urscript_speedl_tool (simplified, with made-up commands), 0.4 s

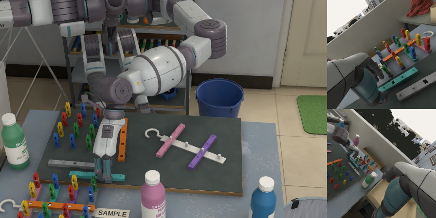R -567 877 1442, 0 100 0, 25 0 -97, 119, tips 21 -14 152, 30 130 154, 6 130 155. L -188 1181 1175, 0 100 0, 11 0 99, 39, tips 21 -28 153, 29 -87 155, 6 -88 154. Camera 1240, -1 63 78, 100 1 0

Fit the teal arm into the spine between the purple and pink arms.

right: speedl(in_tool([0.001, 0.000, 0.000, 0.00, 0.00, 0.00]), a=5)
right: rq_move(0)
right: set_thumb([0.000, 0.000, 0.000])
right: set_index([0.000, 0.000, 0.000])
right: set_middle([0.000, 0.000, 0.000])
left: speedl(in_tool([0.000, 0.001, 0.043, 0.00, 0.00, 0.00]), a=5)
left: rq_move(197)
left: set_thumb([0.000, -0.016, 0.000])
left: set_index([0.000, 0.020, 0.000])
left: set_middle([0.000, 0.015, 0.000])
